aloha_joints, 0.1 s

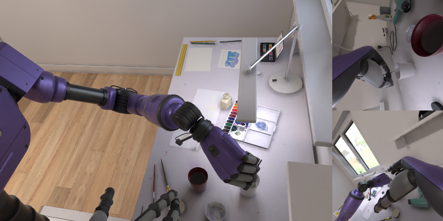R joints 38 26 -30 137 37 -63 86, 644 11 1134, 10 92 -37, 98 -3 17, 168, tips 26 -18 216, 37 182 218, 7 183 219, -22 184 213, -49 181 180. L joints 43 30 -30 100 38 -54 -51, 971 276 882, 74 20 -64, -32 94 -8, 0, tips 30 -68 196, 32 -93 198, 11 -77 117, -17 -73 105, -38 -71 95. Torso joints 393. Camera 900 -321 1892, -24 64 -73, 97 20 -14
[0.755, 0.524, -0.531, 1.740, 0.667, -0.949, -0.895, 0.00, 0.030, -0.068, 0.196, 0.032, -0.093, 0.198, 0.011, -0.077, 0.117, -0.017, -0.073, 0.105, -0.038, -0.071, 0.095, 0.665, 0.461, -0.520, 2.389, 0.643, -1.094, 1.493, 1.00, 0.026, -0.018, 0.216, 0.037, 0.182, 0.218, 0.007, 0.183, 0.219, -0.022, 0.184, 0.213, -0.049, 0.181, 0.180, 0.393]

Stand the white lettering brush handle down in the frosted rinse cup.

[0.743, 0.526, -0.540, 1.729, 0.682, -0.934, -0.920, 0.00, 0.030, -0.070, 0.195, 0.032, -0.090, 0.197, 0.011, -0.078, 0.116, -0.017, -0.073, 0.103, -0.037, -0.071, 0.094, 0.665, 0.461, -0.519, 2.388, 0.644, -1.094, 1.493, 1.00, 0.026, -0.018, 0.216, 0.037, 0.182, 0.218, 0.007, 0.183, 0.219, -0.022, 0.184, 0.213, -0.049, 0.181, 0.180, 0.393]
